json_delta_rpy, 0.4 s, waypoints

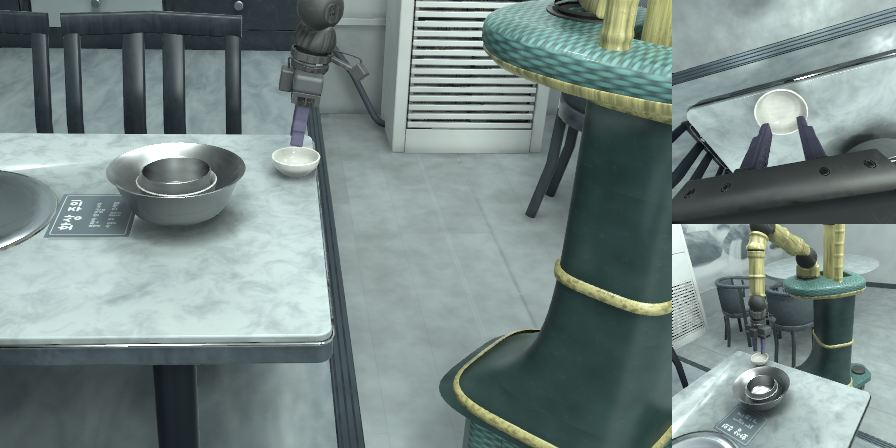R 402 332 71, 11 11 -99, -69 72 0, 36. Camera -610 1407 649, 58 -68 -45, -75 -66 3

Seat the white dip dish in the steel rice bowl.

{"arm": {"position": {"x": 0.0, "y": 0.3, "z": -30.1}}}
